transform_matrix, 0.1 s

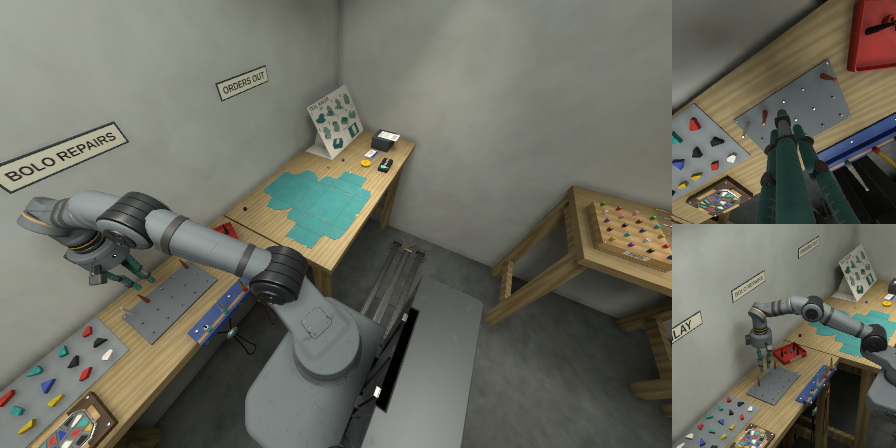R 671 118 945, -1 -1 -100, 18 -98 1, 28. Base. Camera -21 101 1598, 33 -57 -75, -86 -50 0
matrix: 0.985 0.175 -0.005 0.671 0.175 -0.985 -0.009 0.118 -0.007 0.008 -1.000 0.945; gripper: 0.028
base: 0.000 0.000 0.000

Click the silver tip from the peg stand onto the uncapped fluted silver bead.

matrix: 0.984 0.177 -0.001 0.677 0.177 -0.984 -0.008 0.171 -0.002 0.007 -1.000 0.945
